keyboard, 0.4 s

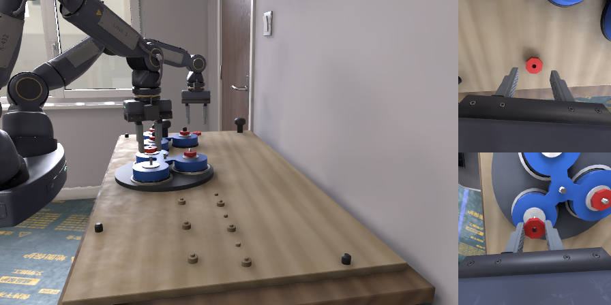R -201 247 935, 0 100 0, 89 0 45, 33. L -128 283 1483, 0 100 0, -100 0 -4, 53. Base. Camera 358, 0 27 96, 100 0 0

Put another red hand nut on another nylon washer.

R> d1 f9 s1 x33
